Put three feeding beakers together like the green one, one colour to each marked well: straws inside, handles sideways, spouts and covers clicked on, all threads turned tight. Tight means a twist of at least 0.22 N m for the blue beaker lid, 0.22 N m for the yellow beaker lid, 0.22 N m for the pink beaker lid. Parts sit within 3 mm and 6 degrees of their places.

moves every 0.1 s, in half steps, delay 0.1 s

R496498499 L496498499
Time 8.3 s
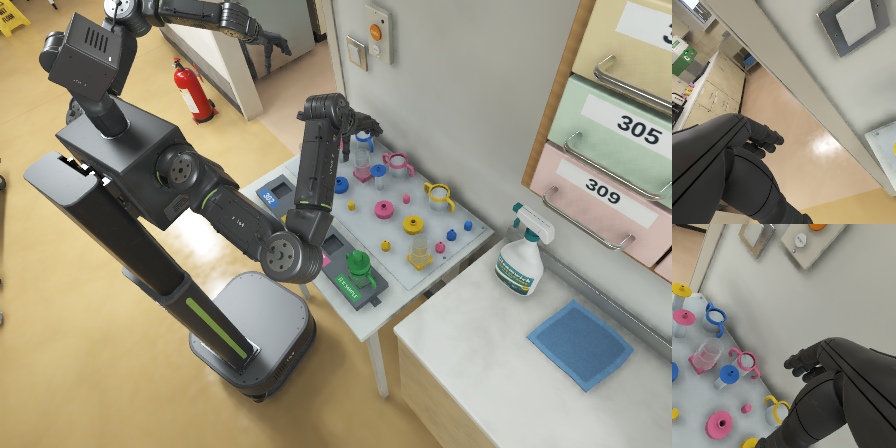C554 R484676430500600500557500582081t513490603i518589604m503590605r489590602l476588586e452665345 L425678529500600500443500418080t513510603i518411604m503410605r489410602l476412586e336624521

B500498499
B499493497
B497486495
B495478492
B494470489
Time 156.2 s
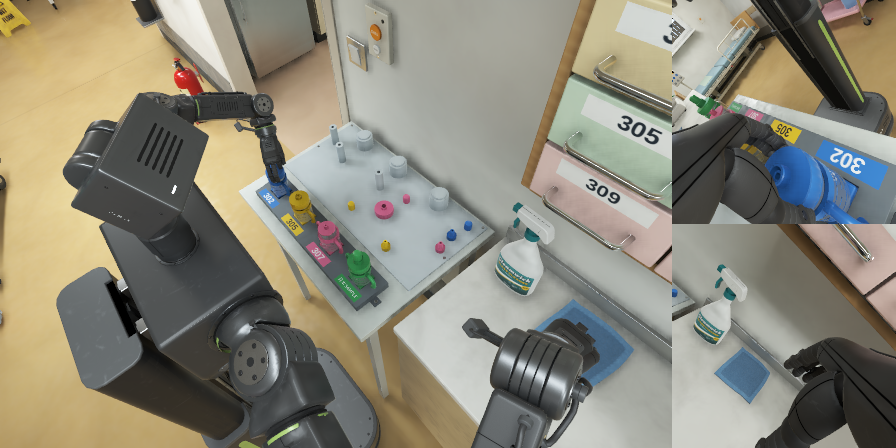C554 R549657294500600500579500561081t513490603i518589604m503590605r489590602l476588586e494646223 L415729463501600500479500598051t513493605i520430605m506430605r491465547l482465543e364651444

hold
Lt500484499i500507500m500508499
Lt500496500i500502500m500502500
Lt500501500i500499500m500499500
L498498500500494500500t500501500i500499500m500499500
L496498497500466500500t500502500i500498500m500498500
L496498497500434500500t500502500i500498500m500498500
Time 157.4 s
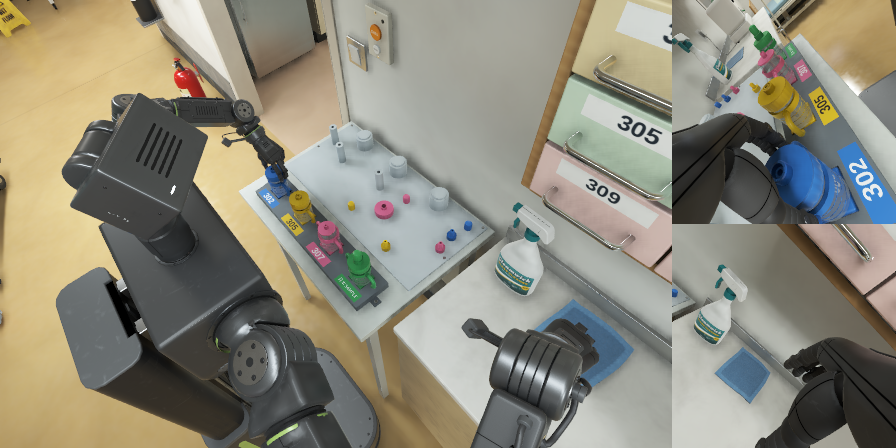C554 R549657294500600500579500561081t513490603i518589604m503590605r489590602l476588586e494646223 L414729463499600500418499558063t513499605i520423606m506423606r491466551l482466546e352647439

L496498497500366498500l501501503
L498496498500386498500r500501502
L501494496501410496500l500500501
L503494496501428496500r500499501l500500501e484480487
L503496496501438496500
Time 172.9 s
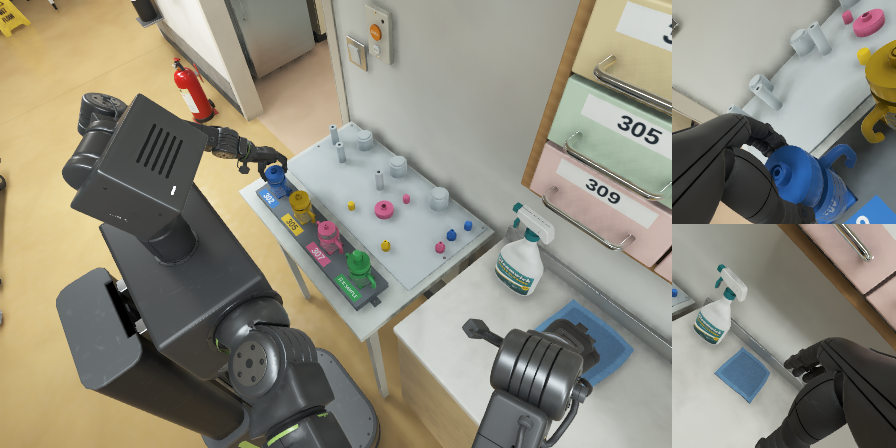C554 R549658294500600500579500561081t513490603i518589604m503590605r489590602l476588586e494646223 L414730463499600499413498450050t513492605i521430605m504430605r491466552l483467547e341638431

L500498502502552498500t501467492r500500498l500500498
L500498500500552498500
L500498500500552498500
L500498500500552498500r500499498l500499499
L500498498500548498500
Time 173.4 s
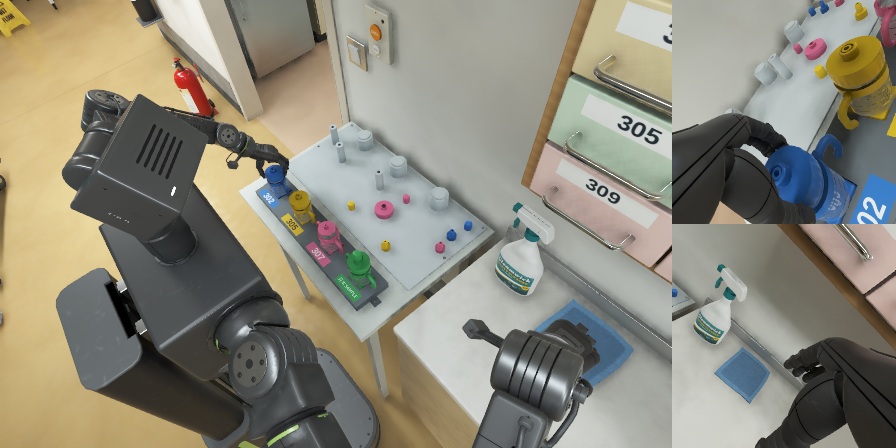C554 R549658294500600500579500561081t513490603i518589604m503590605r489590602l476588586e494646223 L414730463499600500401499484050t513493605i521430605m505430605r492467550l482467545e343638433

L500498498500546498500
L500498498500544500500
L500498498500542500500
L500498500500542500500
L498498500500540500500
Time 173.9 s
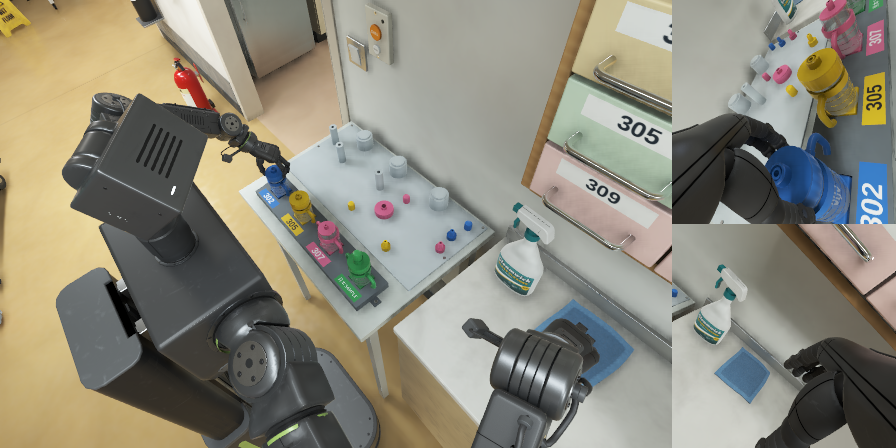C554 R549657294500600500579500561081t513490603i518589604m503590605r489590602l476588586e494646223 L414730463500600500401500517050t513493605i521430605m505430605r492466548l482466544e345642434

L498500500500542500500
L498500498500542500500
L498500498500542500500
L498500500500540500500
L498500500500540500500
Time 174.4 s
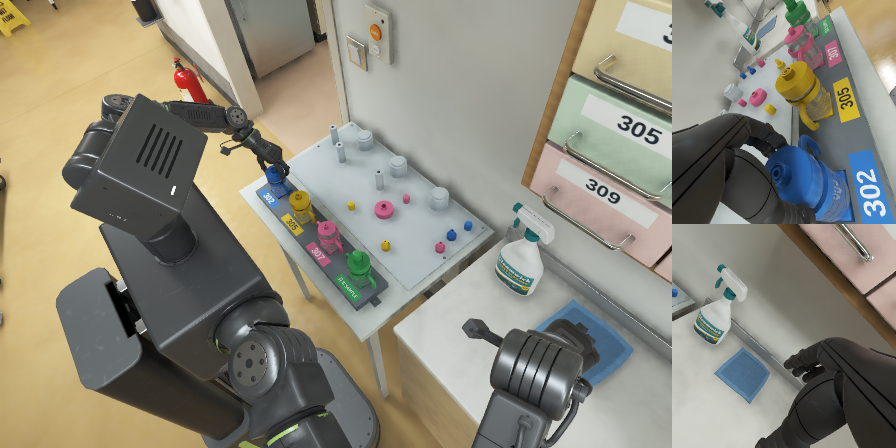C554 R549658294500600500579500561081t513490603i518589604m503590605r489590602l476588586e494646223 L414730463500600500410500544050t513493605i521430605m505430605r492466548l482466544e349645437

L498500500500540500500
L498498500500542500500
L498498500502542500500
L498500500500542500500
L498500500500540500500
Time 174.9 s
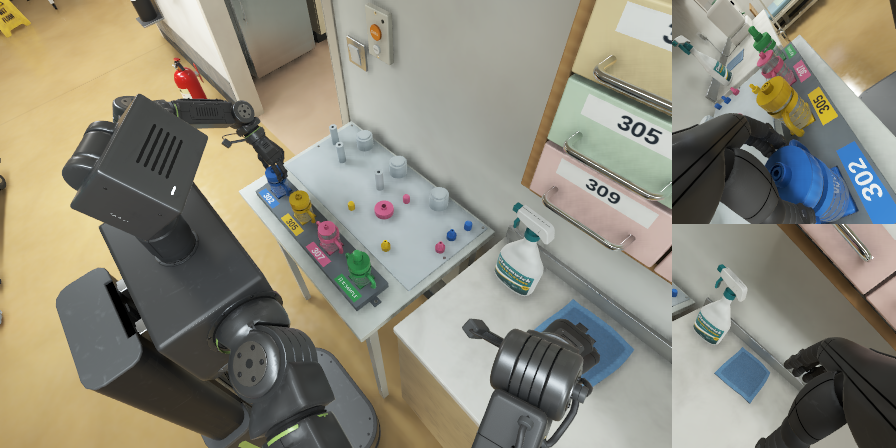C554 R549658294500600500579500561081t513490603i518589604m503590605r489590602l476588586e494646223 L414730463500600500427500568050t513493605i521430605m505430605r492466548l482466544e353649439

L498500500500540500500
L498500500502540500500
L500500500502542500500
L498500500502542500500
L498500500500542500500
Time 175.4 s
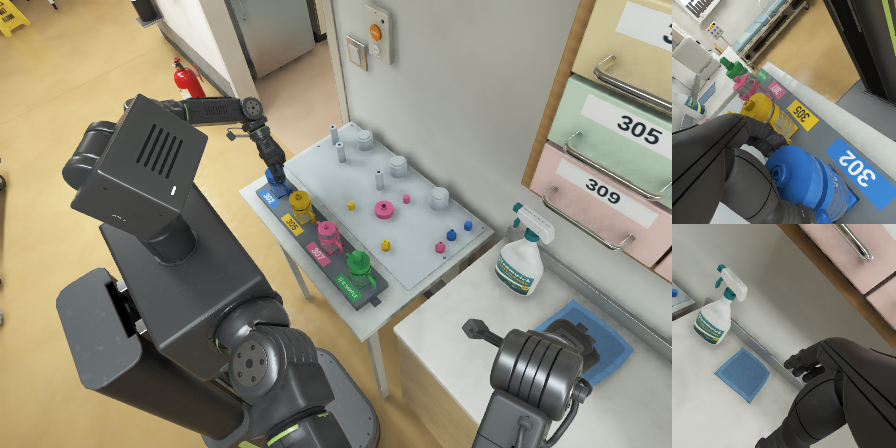C554 R549658294500600500579500561081t513490603i518589604m503590605r489590602l476588586e494646223 L414730463501600500449500586050t513493605i521430605m505430605r492466548l482466544e358652441

L498500500500540500500
L500500498500540500500e534498516
L500500498502534502500
L500498500502522502500t500467492i497519497m501518496r500499499l500499499e521486510
hold
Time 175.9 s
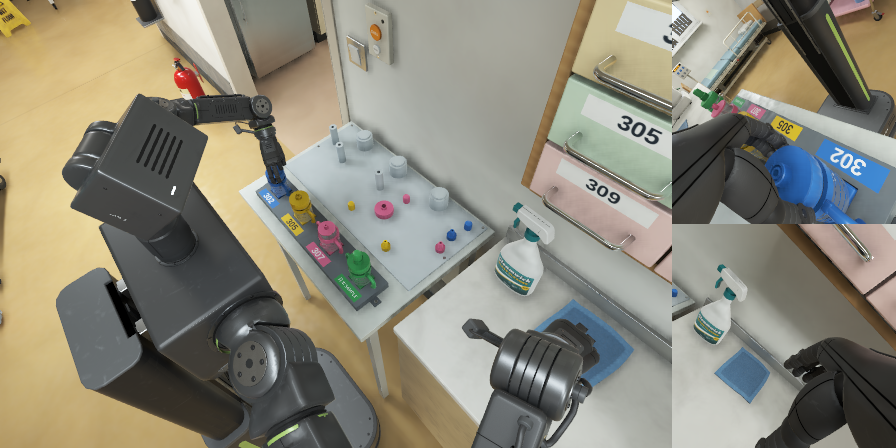C554 R549658294500600500579500561081t513490603i518589604m503590605r489590602l476588586e494646223 L415730463501600500475500597050t513493605i521430605m505430605r492466548l482466544e363653443

hold
hold
hold
L498500500t501475496i498514498m500514497r500499500
Lt500491500i499505500m500505500
Lt500501500i500499500m500499500r500501500
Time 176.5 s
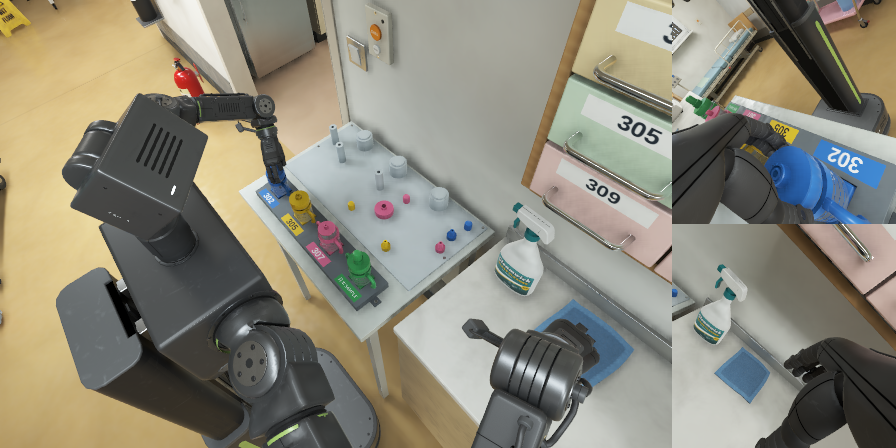C554 R549658294500600500579500561081t513490603i518589604m503590605r489590602l476588586e494646223 L415730463500600500480500598051t511494605i521430605m505429605r492464547l482465543e365652444

L498500500500494498500t500501500r500501500
L498500500500468498500t500501500i500498500m500498500
L498498500500436500500t500502500i500498500m500498500
L498496500500412500500t500506499i500495500m500495500r500500501l500500501
L496496499500404500500t501505500i499493500m500494500l501502502
L496498499500402498500t501503500i499495500m500496500r500501505l500502504
